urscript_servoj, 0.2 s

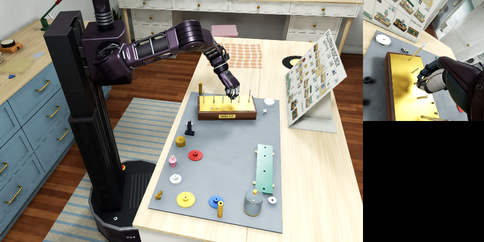R joints 115 12 -136 97 81 -73 133, 550 -104 973, 0 0 -100, 63 -77 0, 5, tips 13 31 104, 20 47 105, 5 49 105, -9 36 47, -18 35 43. Torso joints 685. Base. Camera 302 -1131 1704, 2 77 -64, 100 -6 -5
servoj([2.0066, 0.2082, -2.3674, 1.6886, 1.4134, -1.2741, 2.3240])
rq_move(241)
set_thumb([0.013, 0.031, 0.104])
set_index([0.020, 0.047, 0.105])
set_middle([0.005, 0.049, 0.105])
set_ring([-0.009, 0.036, 0.047])
set_little([-0.018, 0.035, 0.043])
set_torso([0.685])
set_base([0.000, 0.000, 0.0000])

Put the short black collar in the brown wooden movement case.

servoj([1.9716, 0.2031, -2.3769, 1.6825, 1.3827, -1.2641, 2.3508])
rq_move(255)
set_thumb([0.015, 0.044, 0.099])
set_index([0.019, 0.039, 0.102])
set_middle([0.005, 0.043, 0.103])
set_base([0.000, 0.000, 0.0002])
